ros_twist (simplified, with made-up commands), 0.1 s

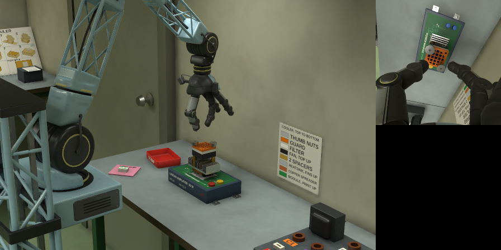R 647 117 240, 0 0 -100, 98 20 0, 38, tips 0 -32 176, 30 125 157, 0 29 178, -30 125 157. Camera -611 -1433 896, 58 75 -32, 79 -61 0

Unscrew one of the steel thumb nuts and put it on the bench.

twist: {linear: {x: -0.014, y: 0.004, z: -0.014}, angular: {x: 0.01, y: 0.00, z: -1.71}}
gripper: {position: 0.038}
thumb: {thumb_x: 0.000, thumb_y: 0.000, thumb_z: 0.000}
index: {index_x: 0.000, index_y: 0.000, index_z: 0.000}
middle: {middle_x: 0.000, middle_y: 0.000, middle_z: 0.000}
ring: {ring_x: 0.000, ring_y: 0.000, ring_z: 0.000}
